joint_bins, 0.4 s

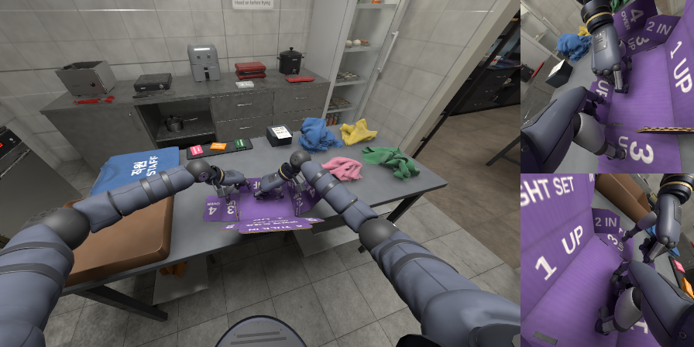R joints 47 19 -43 71 74 -80 -61, 566 -71 840, 2 0 -100, -2 100 0, 29, tips 16 17 107, 16 77 108, 6 44 74, -10 40 66, -21 39 60. L joints 65 34 -80 89 71 -44 -2, 578 51 873, 5 -6 -100, -57 82 -8, 61, tips 15 5 125, 16 -99 125, 6 -44 74, -10 -40 66, -21 -39 59. Torso joints 703. Base. Camera 124 -4 1419, 72 -5 -69, -7 -100 0

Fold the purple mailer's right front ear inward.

128 128 128 128 128 128 128 108 128 128 127 128 128 127 128 128 128 128 128 128 128 128 128 127 128 128 127 128 129 127 163 128 128 128 128 128 128 128 128 128 128 128 128 128 128 128 128 128 128 128
